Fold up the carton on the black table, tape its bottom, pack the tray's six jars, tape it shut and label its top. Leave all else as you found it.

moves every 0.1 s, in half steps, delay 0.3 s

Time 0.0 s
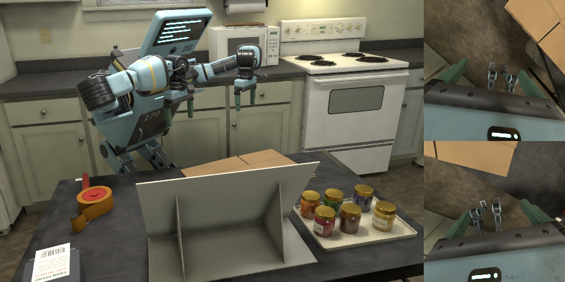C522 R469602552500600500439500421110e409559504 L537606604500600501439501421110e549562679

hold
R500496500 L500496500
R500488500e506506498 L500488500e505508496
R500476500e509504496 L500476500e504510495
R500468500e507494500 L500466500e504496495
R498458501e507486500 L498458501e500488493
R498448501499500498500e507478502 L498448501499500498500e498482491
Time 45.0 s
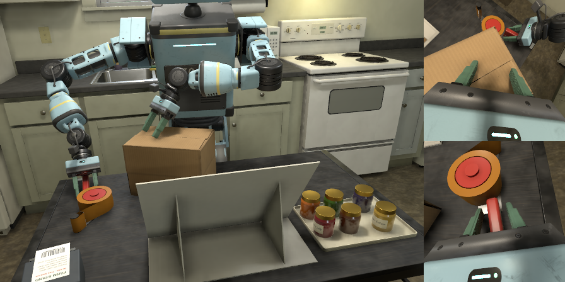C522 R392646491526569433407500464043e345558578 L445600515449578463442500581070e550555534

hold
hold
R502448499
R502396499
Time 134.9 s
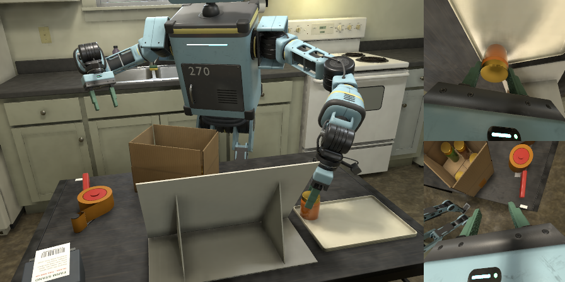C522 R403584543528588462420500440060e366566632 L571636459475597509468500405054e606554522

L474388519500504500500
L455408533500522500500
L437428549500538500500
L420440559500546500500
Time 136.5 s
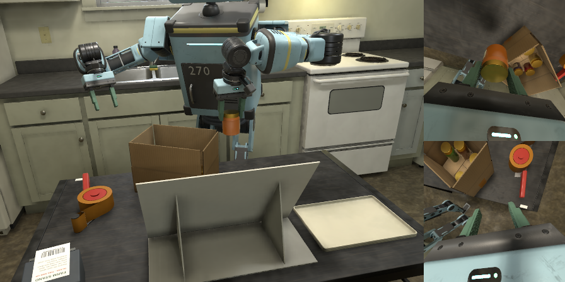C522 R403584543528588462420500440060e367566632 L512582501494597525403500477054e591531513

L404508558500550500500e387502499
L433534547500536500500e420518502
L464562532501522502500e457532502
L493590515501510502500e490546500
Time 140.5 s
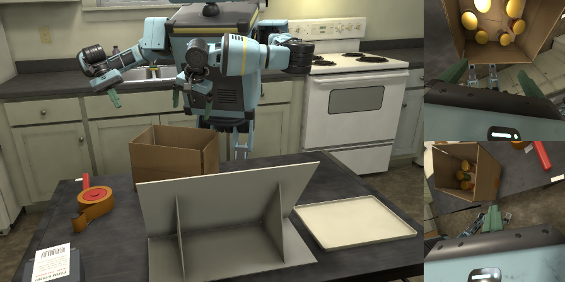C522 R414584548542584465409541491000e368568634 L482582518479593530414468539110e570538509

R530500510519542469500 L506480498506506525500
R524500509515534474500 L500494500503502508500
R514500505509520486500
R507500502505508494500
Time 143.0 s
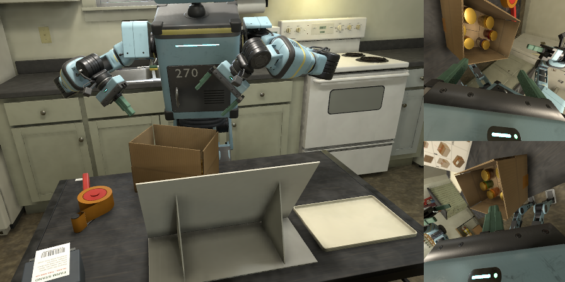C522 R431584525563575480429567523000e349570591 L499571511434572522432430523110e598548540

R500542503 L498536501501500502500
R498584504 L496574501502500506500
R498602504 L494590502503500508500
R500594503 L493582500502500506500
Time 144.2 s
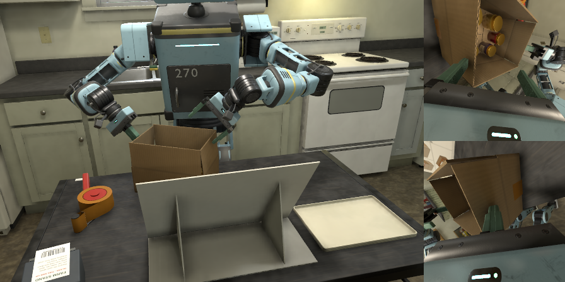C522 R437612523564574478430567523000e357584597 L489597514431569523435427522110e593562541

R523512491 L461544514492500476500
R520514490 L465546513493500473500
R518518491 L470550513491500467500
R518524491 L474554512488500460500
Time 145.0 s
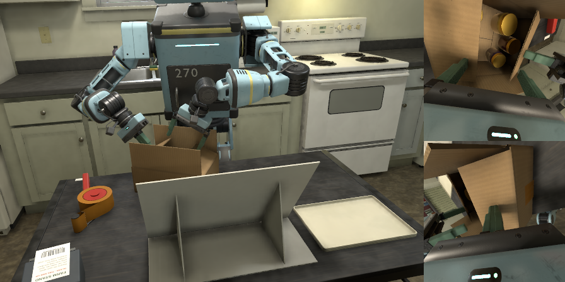C522 R446618520563575479429567523000e364592591 L473613519462592512413460530110e569557529

R483464500491502502500 L495534504491500474500
R461414501482502506500 L498512501
R454392499479500508500
R455402486476498508500
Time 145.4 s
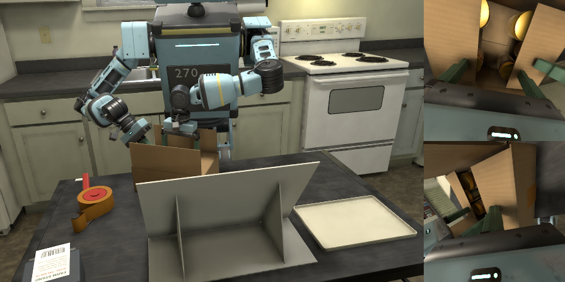C522 R448622519563574479429567523000e366594591 L470625520497600501405497532110e547554526

R461428447464498509500
R471452410452498508500
R478470389447496509500
R480480393450496510500
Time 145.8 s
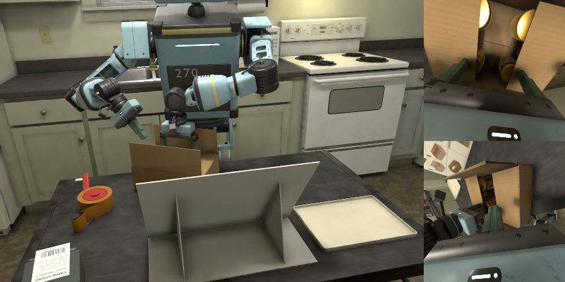C522 R439602518560573467426566513000e357584592 L470626520500600500405500532110e545554526

R488488427468498507500
R494494465485500503500
L498504501
R499502498497500500500
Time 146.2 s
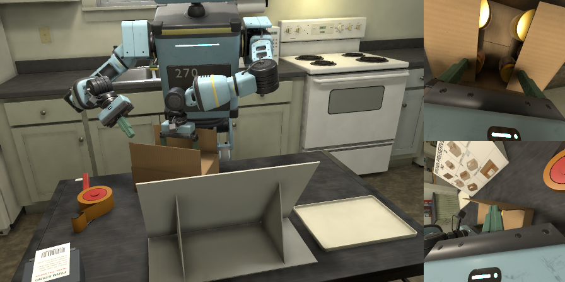C522 R434594497556560444422561487000e359585587 L470626520500600500405500532110e545554526

hold
hold
R511522504492500503500
R522542513485500506500
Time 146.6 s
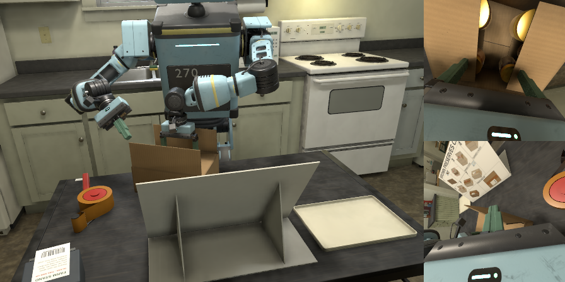C522 R434593492556557439421559482000e361586586 L470626520500600500405500532110e545554526

R523540525488500504500
R517526533e510522537
R513524538
R514532542
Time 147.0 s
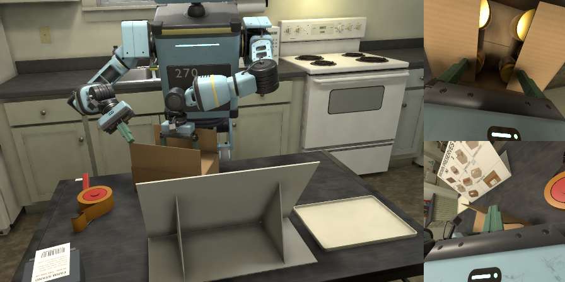C522 R436598494554554436420556479000e362589589 L470626520500600500405500532110e545554526

R514540542507500500500
R514548542514502499500
R513556538532504496500
R513558530550504493500
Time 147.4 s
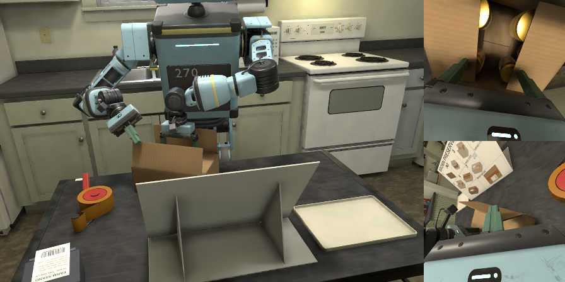C522 R439602501554552434420555477000e363592597 L470626520500600500405500532110e545554526

R511552522558504492500
R506546518561504492500
R506548515563504491500
R505548514560502490500 L500494500
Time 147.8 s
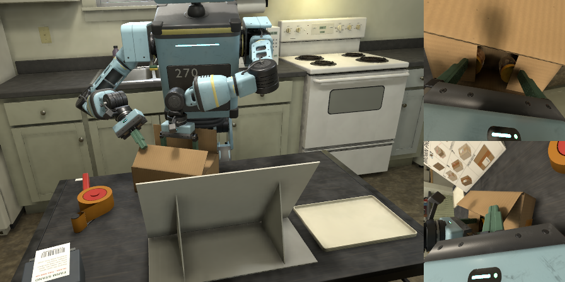C522 R442611510555563445421561491000e365594599 L470626520500600500405500532110e545555526

R503536510538500494500 L500452500
R503522508 L498406501
R503514508506500501500 L500384503
L499388506498502501460
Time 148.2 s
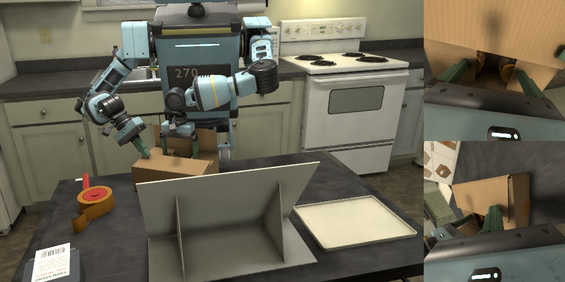C522 R443620512558577475425563521000e368595588 L470625520500600500405500532109e545554526

L491414512490512507500
L484446522483524515500
L478468531475534521500
L473478535471540524500
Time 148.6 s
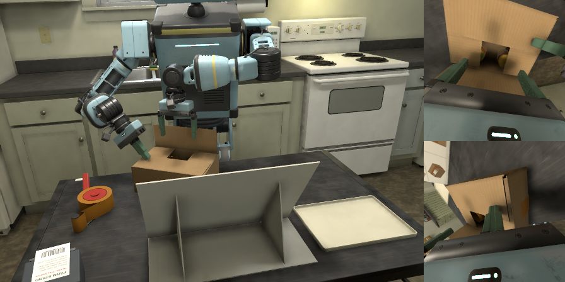C522 R443622512559578478426562524000e368595587 L469603521499600499405499532110e547542524

L471484539469542525500
L471484539469544528500
L471484541470542527500
L471488541469542525500
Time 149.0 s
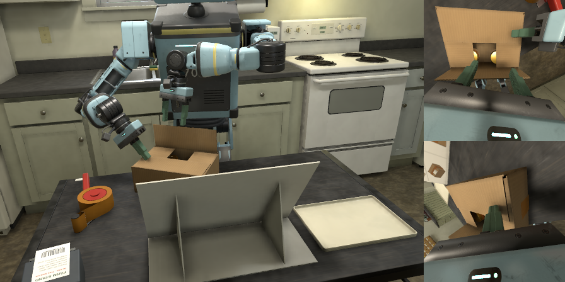C522 R443622512559578478426562524000e368595587 L465594527483597484416494554070e550538524

L475506536474536522500
L481528529480528517500
L488560514490516510500
L492582496
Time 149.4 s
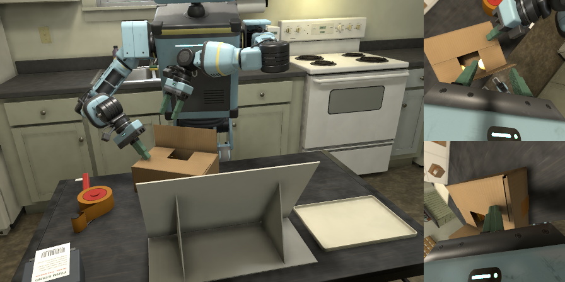C522 R443622512559578478426562524000e368595587 L458591536457586471440497580070e553538524

L490562473
L486528458
L484518452
L485522449
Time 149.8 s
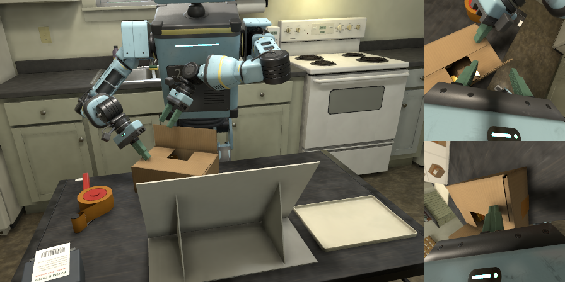C522 R443622512558578478426562524000e368595587 L455602539446579470451500587070e554548525

L485528449
L486534451
L488542457
L490548463
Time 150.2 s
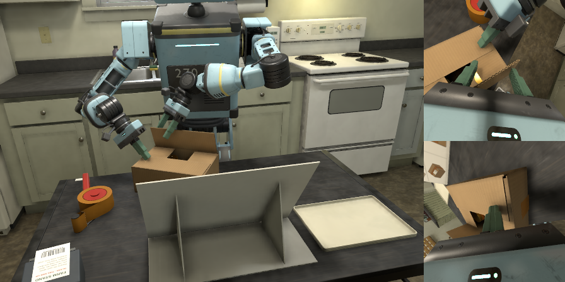C522 R443622512558578478426562524000e369595587 L452608530446579471452499588070e554550525

L494548472
L496544481
L497538485
L499530488
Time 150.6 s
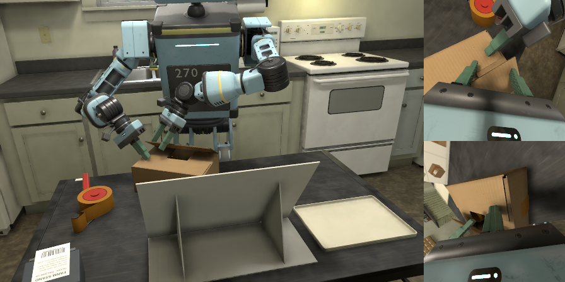C522 R443622512558578478426562524000e368595587 L449615522445579471452499587070e553553526

L500520493
hold
L501516494
hold
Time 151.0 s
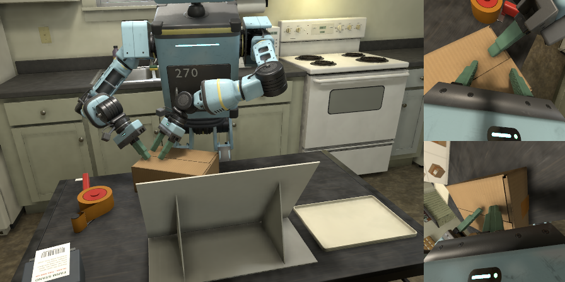C522 R443622512558578478426562524000e368595587 L448622519445579471452499588070e551557527

hold
R463486517
R425466523502496503540
R410468507485490513540
R416490487469484525540
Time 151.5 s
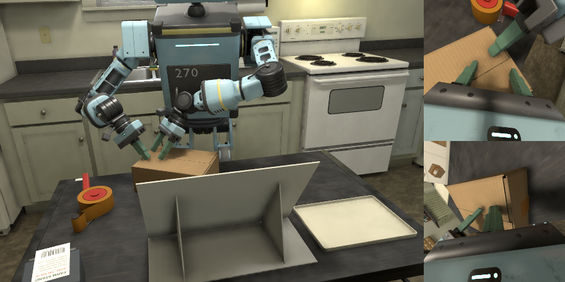C522 R443621513559578478426563524000e369595587 L448622519445578470452499588070e551557527

R418504476461480531540
R415510473459480532532
R414510471459480532500
R414510471461480534500
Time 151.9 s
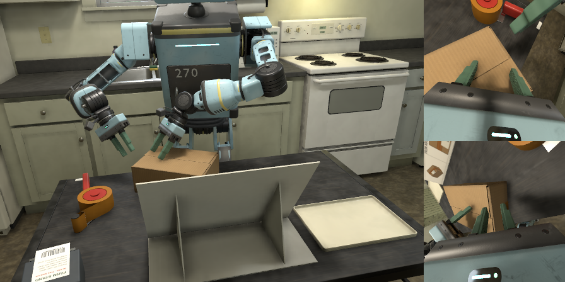C522 R424617514550581471417554509035e357585594 L448622519445578470452500588070e551557527

R417508472461480534500
R417508472459480532500
R420508472461482531500
R431506477466484528500
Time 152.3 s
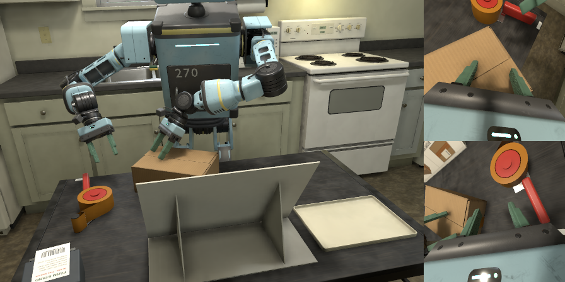C522 R405619507536580452407531482060e351575601 L448622519445578470452500588070e551557527

R454504484477490517500
R478504491489496508500
R494504495
hold
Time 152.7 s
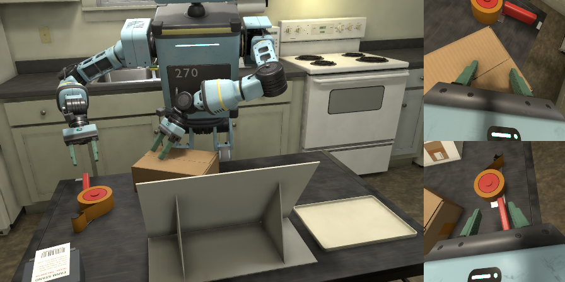C522 R389620502527571435407503464060e347568608 L448622519445578470452500588070e551557527

R499502498
hold
hold
hold
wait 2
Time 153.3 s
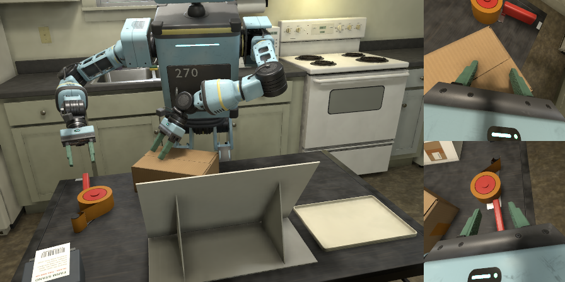C522 R388620502526569433407500464060e347567609 L448622519445578470452500587070e551557527

R499504496
hold
R499502498
hold
R500520493
R504552482
R507574472
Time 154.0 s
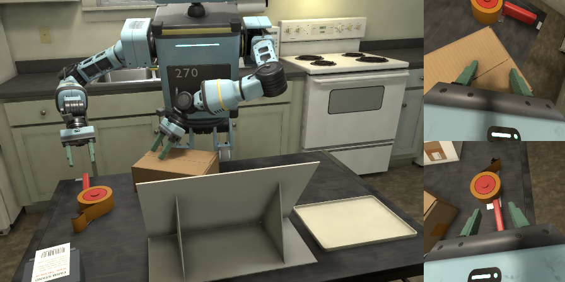C522 R388621501526569433407500464060e347567609 L448622519445578470452500587070e551557527

R509578471
R508570474
R508556477
R506544478
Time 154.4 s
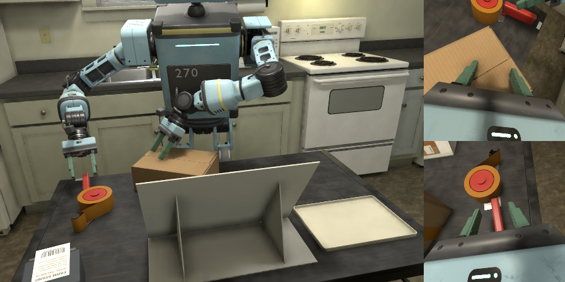C522 R389632497526569433407500464060e350575606 L448622519445578470452500587070e551557527

R506540478
R504528482
R501514492
hold
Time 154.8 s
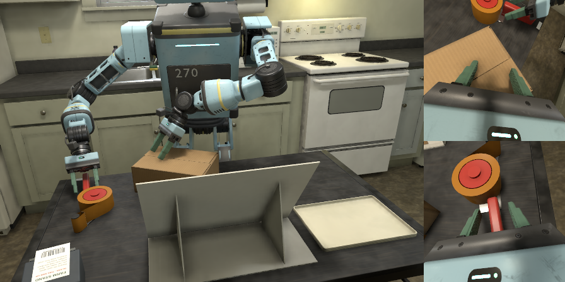C522 R391644492526569433407500463060e356585602 L448622519445578470452500587070e551557527

hold
R499500498500500500460
R499500498500500500460
R499500498500500500460
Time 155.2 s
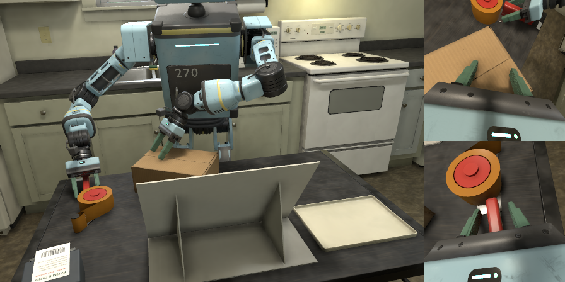C522 R392646491526569433407500463060e359587600 L448622519445578470452500587070e551557527

R499502498500500500460
hold
hold
hold
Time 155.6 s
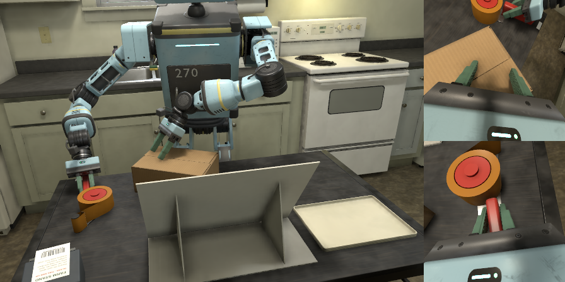C522 R392646491526569433407500464022e359587600 L448622519445578470452500587070e551557527

hold
R499450498
R499396498e470462507
R501364494
R504368499
R512370496
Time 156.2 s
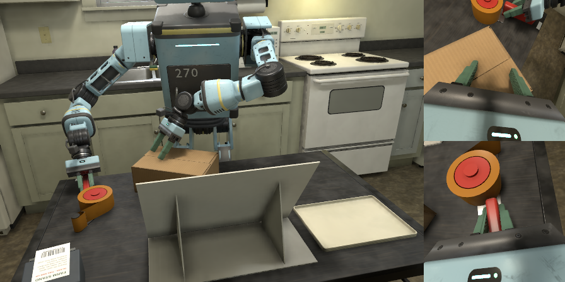C522 R392643492526570433407500464022e357586600 L448622519445578470452500587070e551557527

R522384496502502496500
R534408502518504491500
R543430508538506487500
R554444510547506486500
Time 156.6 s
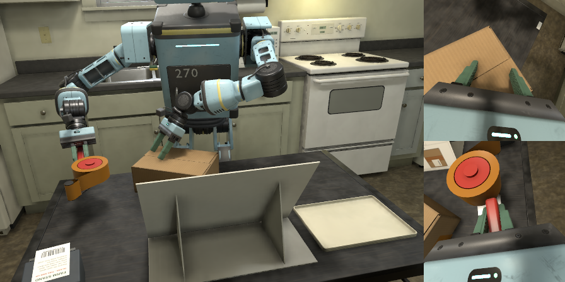C522 R392615492525570434407499464022e350574600 L448622519445578470452500587070e551558526

R563450511548506484500
R572450514553506484500
R578448515554506482500
R583446515556506481500e556492397
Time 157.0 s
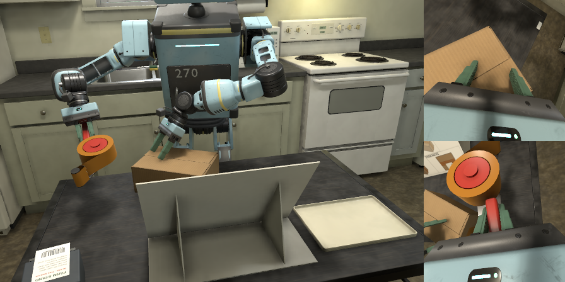C522 R402598494528584453406514469022e351570586 L448622519445578470452500587070e551558526

R585444517557508483500e549466404
R583440515558508484500e540448416
R583440515557508483500e538444427
R583440515557508483500e538446437
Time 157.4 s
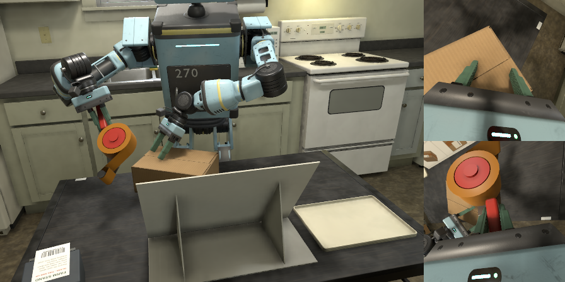C522 R418587498536593490407534483022e362571563 L448622519445578470452500587070e551558526

R582442514559506482500e540448443
R587446510555508484500e543452451
R589454506548508487500e551466455
R598468502535506494500e564484455
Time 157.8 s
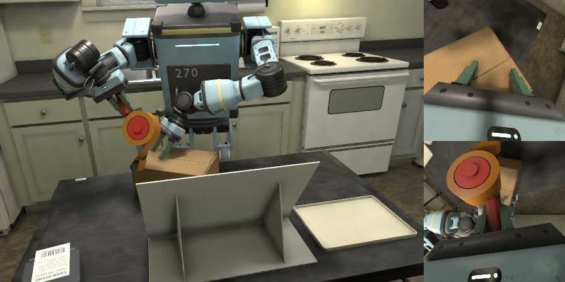C522 R436574503545585529411545506022e371559545 L448622519445578470452500587070e551557527

R611490495520504503500e576492454
R617500491507500510500
R619508489504500512500
R620512488504500512500
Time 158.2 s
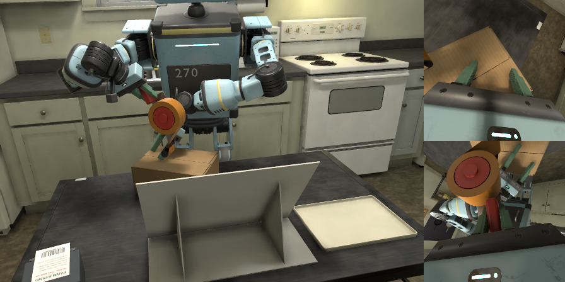C522 R456564505552566555415544528022e384551535 L448622519445578470452500587070e551557527

R620514488504500512500
R616518489504500512500
R604526490504500512500
R574540493503502508500
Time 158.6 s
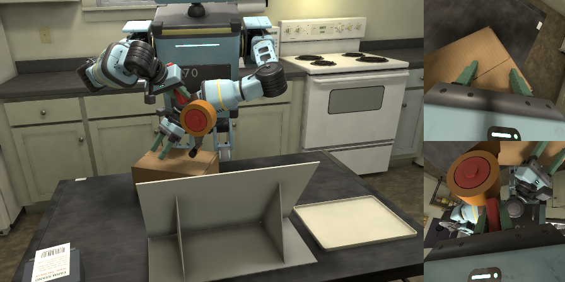C522 R483566504545568558411534530022e405549526 L448622519445578470452500587070e551558527

R535556497e530518503
R503568500499500496500e494532505 L501516494500498497500
R485572503498500494500
R484560502
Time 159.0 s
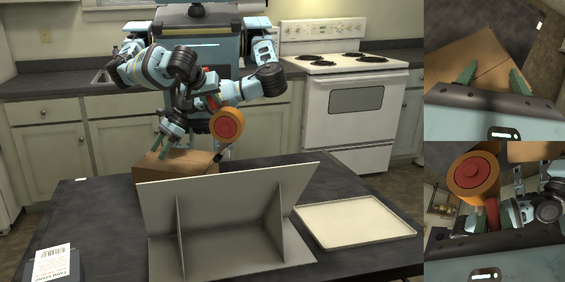C522 R505571503539570560408524531022e429547523 L448622519445578470451500587070e551558527

R488536501
R496510498
R498502497
R498500497500500497500
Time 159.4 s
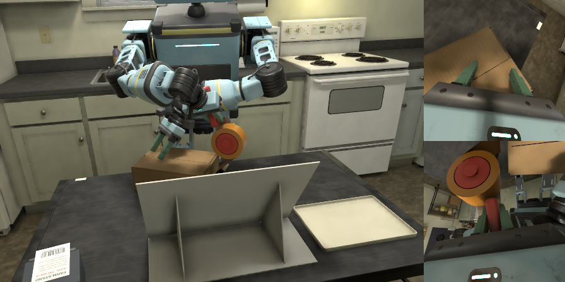C522 R504586504540570559409526531022e426554525 L448622519445578470451500587070e551558527

hold
hold
R499498498499500498500
R497498500
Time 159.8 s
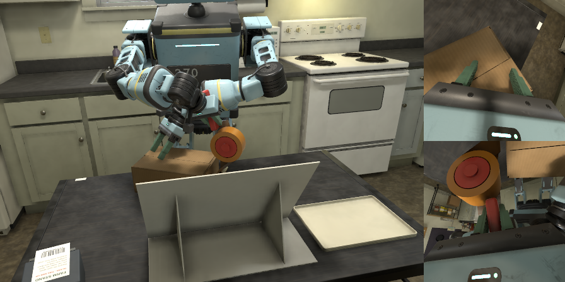C522 R504588504541569559409527531022e426555525 L448622519445578470451500587070e551558527

R487500502
R476500505
R472500506
R475500506
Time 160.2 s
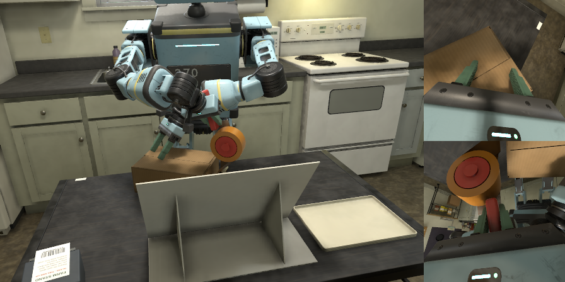C522 R504588504541570559409527531022e425556525 L448622519445578470451500587070e551558527

R484500505
R488500501
hold
hold
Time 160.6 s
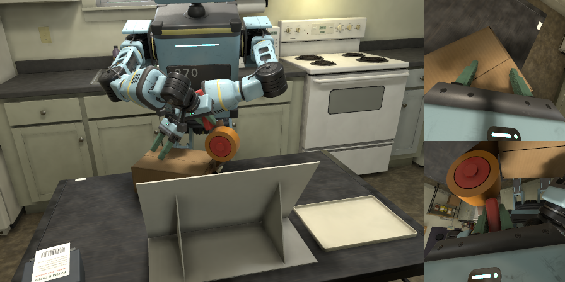C522 R499588506542569559409529531022e419557525 L448622519445578470451500587070e551558527

hold
R490488500
R487476500
R487468500
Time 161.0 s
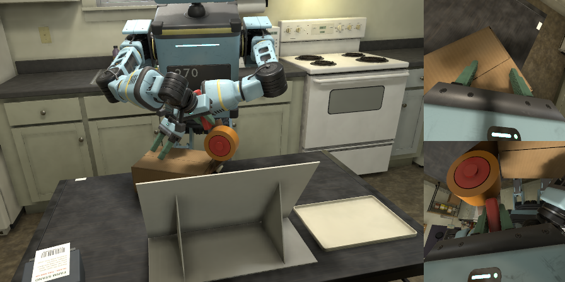C522 R498588506543569559410530530022e417558526 L448622519445578470451500587070e551558527

R492464499
R496466498503500508500
R499470498
R496474498
